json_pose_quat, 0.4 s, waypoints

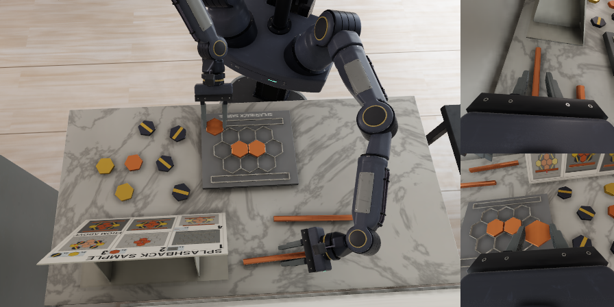R 462 -31 101, 69 33 -64, 43 -90 1, 49. L 731 309 54, 40 -67 -62, -86 -52 0, 33. Base. Camera 897 208 1091, -34 -15 -93, -41 91 1
{"right": {"position": [0.462, -0.031, 0.101], "rotation": [0.092, -0.883, -0.203, -0.413], "gripper": 0.049}, "left": {"position": [0.731, 0.309, 0.054], "rotation": [0.216, 0.784, -0.442, 0.379], "gripper": 0.033}, "base": [0.000, 0.000, 0.000]}

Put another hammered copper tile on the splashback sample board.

{"right": {"position": [0.426, 0.053, 0.084], "rotation": [0.102, -0.881, -0.212, -0.411], "gripper": 0.041}}
